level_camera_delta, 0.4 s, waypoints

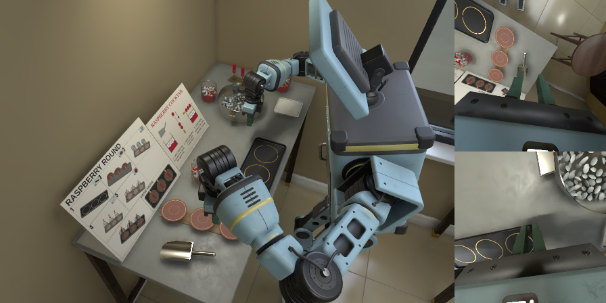R 112 1011 1108, -2 100 -3, 38 3 92, 10. L -18 787 495, 0 100 1, -14 1 -99, 27. Base. Camera 1970, 1 74 68, 100 -1 0

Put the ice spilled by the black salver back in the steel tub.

R482475617500500498499 L500500500
